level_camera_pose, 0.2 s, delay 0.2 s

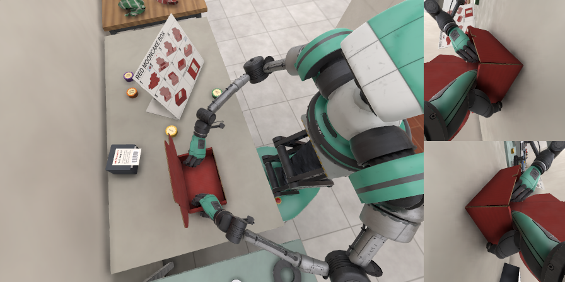R -126 837 288, -60 79 -14, 25 2 -97, 28, tips 15 26 124, 21 72 126, 4 67 125, -13 68 122, -28 70 110. L -71 837 70, -60 79 -14, 21 -2 -98, 27, tips 15 -26 124, 21 -70 126, 4 -67 126, -13 -67 121, -28 -69 109. Base. Camera 1639, -3 91 41, 100 3 0
R469709322440579486525502403028t500500500i500500500m500500500r500500500l500500500 L482709267440579486521498402027t500500500i500500500m500500500r500500500l500500500 B500500500

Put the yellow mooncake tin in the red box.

R476687324441580487525502403047t500486500i500512499m500514500r500514500l500514499 L490689268442581486521498402040t500508500i501493500m499493500r500492500l500492500 B501500500
